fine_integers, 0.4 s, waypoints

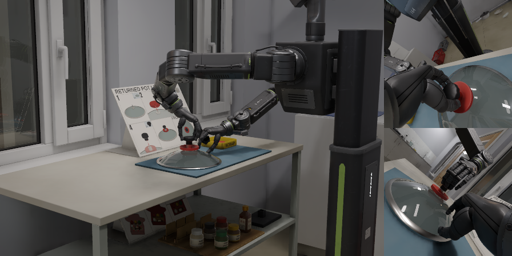R 477 48 43, 25 47 -85, 40 75 53, 19, tips 12 18 104, 13 62 105, 5 36 62, -8 34 55, -18 32 50. L 475 144 102, 0 0 -100, 77 64 0, 38, tips 15 -13 104, 18 -64 105, 3 -64 105, -10 -55 101, -23 -59 92. Base. Camera -732 1701 494, 60 -78 -18, -79 -61 0
47654,4794,4261,6985,28146,8054,1868,1240,1771,10389,1276,6177,10517,546,3622,6215,-822,3371,5535,-1761,3241,5004,47456,14419,10206,13334,28419,16,3794,1546,-1330,10445,1816,-6389,10525,317,-6379,10531,-988,-5507,10114,-2321,-5887,9187,0,0,0

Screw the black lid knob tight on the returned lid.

47690,4873,4190,6982,28121,8118,1792,1260,1814,10432,1274,6172,10515,544,3638,6162,-825,3377,5532,-1738,3234,5009,47395,14244,10266,4618,31079,66,4926,1304,-760,10443,1831,-6982,10524,328,-6999,10529,-990,-6850,10216,-2322,-7081,9189,-9,17,3
